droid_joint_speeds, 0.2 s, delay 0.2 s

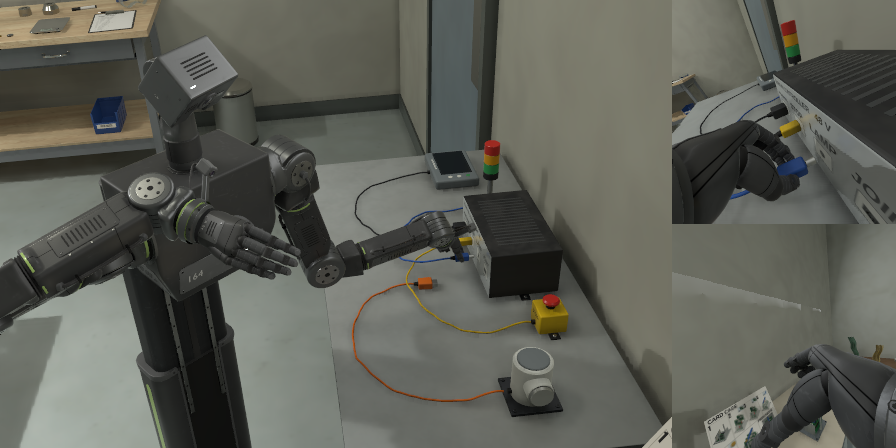R joints 121 60 -81 138 -126 67 -58, 453 -92 624, 52 66 -54, 85 -34 40, 81, tips 13 -10 103, 18 89 104, 3 90 105, -11 90 102, -24 88 86. L joints -5 11 67 90 -24 -68 89, 145 690 61, 25 33 -91, 79 -61 -1, 14, tips 13 -25 104, 20 -51 106, 6 -52 105, -9 -36 47, -18 -35 42. Torso joints 883. Base. Camera 1172 -607 1224, -64 55 -54, 68 73 -6

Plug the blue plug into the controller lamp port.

[0.00, -0.01, 0.00, 0.00, 0.00, 0.00, 0.00, 0.00, 0.000, 0.000, 0.000, 0.000, 0.000, 0.000, 0.000, 0.000, 0.000, 0.000, 0.000, 0.000, 0.000, 0.000, 0.000, 0.00, 0.00, 0.00, -0.01, 0.00, 0.00, 0.00, 1.00, -0.002, 0.012, 0.005, 0.000, -0.008, 0.001, 0.000, 0.000, 0.000, 0.000, 0.000, 0.000, 0.000, 0.000, 0.000, 0.000, 0.000, 0.000, 0.00]
